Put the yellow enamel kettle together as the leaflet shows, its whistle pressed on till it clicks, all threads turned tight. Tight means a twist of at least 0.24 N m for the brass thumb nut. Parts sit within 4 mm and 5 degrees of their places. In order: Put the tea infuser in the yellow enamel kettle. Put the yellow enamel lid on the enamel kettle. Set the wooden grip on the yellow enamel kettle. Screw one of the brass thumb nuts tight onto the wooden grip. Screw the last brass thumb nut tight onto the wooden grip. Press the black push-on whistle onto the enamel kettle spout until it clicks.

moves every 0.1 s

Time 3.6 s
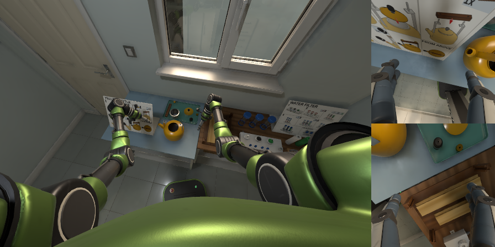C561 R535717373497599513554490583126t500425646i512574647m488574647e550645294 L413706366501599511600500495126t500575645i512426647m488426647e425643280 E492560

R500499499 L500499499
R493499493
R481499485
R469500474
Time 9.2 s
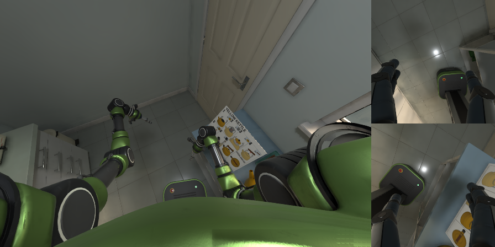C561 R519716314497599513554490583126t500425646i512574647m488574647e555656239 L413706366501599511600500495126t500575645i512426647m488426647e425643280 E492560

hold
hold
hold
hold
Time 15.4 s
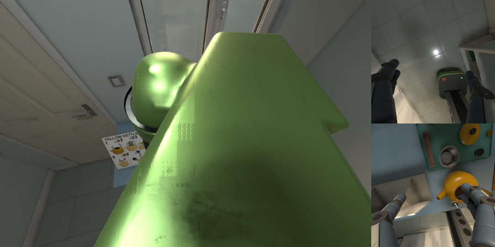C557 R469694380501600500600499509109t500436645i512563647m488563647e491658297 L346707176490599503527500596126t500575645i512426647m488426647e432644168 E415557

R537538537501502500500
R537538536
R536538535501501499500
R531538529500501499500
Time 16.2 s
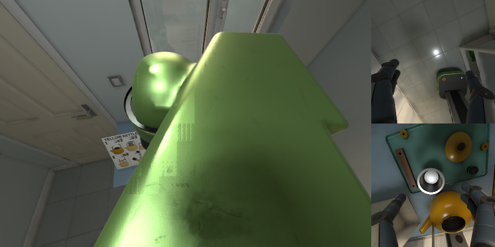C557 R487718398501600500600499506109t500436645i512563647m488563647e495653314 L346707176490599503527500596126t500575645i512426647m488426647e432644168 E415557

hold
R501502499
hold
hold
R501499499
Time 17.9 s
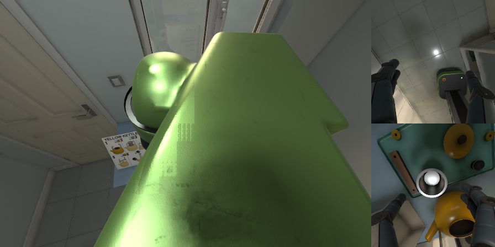C557 R486726398501600499600499492109t500436645i512563647m488563647e495654313 L346707176490599503527500596126t500575645i512426647m488426647e432644168 E415557

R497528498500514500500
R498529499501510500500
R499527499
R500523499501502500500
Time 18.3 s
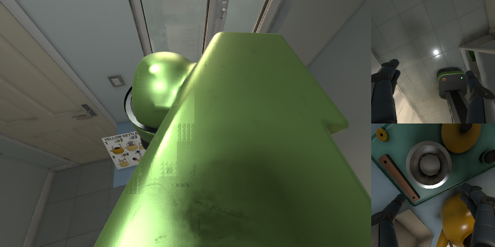C557 R485735398501600499598499481109t500436645i512563647m488563647e495654312 L346707176490599503527500596126t500575645i512426647m488426647e432644168 E415557

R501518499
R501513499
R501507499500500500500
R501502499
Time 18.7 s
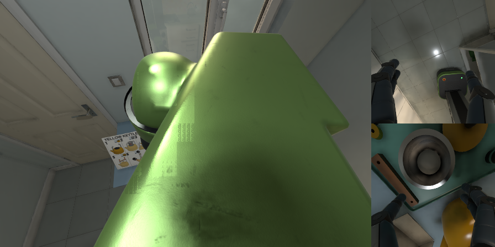C557 R485741398501600499598499480109t500436645i512563647m488563647e495653314 L346707176490599503527500596126t500575645i512426647m488426647e432644168 E415557

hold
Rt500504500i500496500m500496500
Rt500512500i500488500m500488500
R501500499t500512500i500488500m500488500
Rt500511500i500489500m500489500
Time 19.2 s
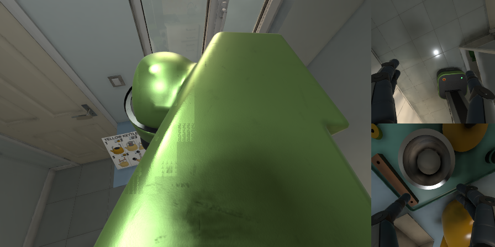C557 R485741398501600499598499480088t500447645i512552647m488552647e495653314 L346707176490599503527500596126t500575645i512426647m488426647e432644168 E415557

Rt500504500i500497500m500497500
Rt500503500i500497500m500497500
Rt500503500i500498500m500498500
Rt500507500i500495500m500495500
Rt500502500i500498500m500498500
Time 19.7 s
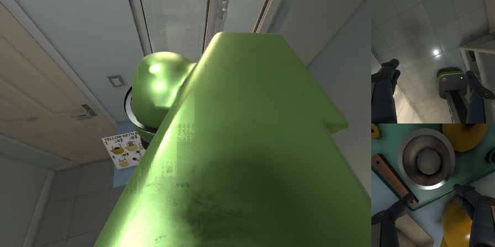C557 R485741398501600499598499480075t500454645i512547647m488547647e495653314 L346707176490599503527500596126t500575645i512426647m488426647e432644168 E415557

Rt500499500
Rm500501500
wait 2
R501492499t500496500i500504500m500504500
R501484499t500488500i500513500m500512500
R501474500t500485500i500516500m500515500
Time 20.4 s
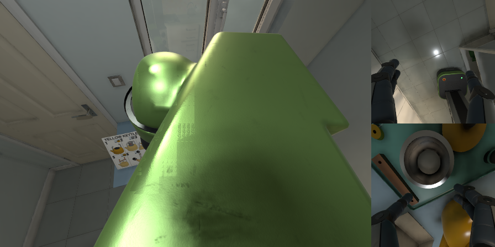C557 R485738398501600499598499480086t500448646i512551647m488551647e495654313 L346707176490599503527500596126t500575645i512426647m488426647e432644168 E415557

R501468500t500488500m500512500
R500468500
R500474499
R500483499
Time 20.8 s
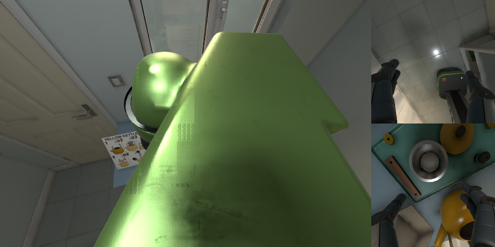C557 R485729398501600500598499480109t500436646i512562647m488562647e494655310 L346707176490599503527500596126t500575645i512426647m488426647e432644168 E415557

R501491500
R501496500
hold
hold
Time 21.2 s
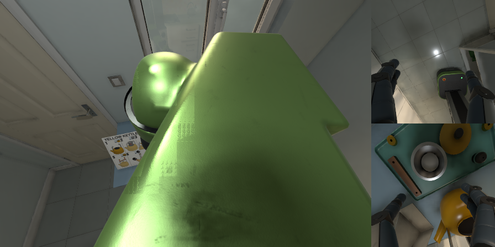C557 R485726398501600499598499480109t500436646i512563647m488562647e494655310 L346707176490599503527500596126t500575645i512426647m488426647e432644168 E415557

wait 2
R502499509500505500500
R503499520501511500500
R504499529501515500500
R504500531501517501500
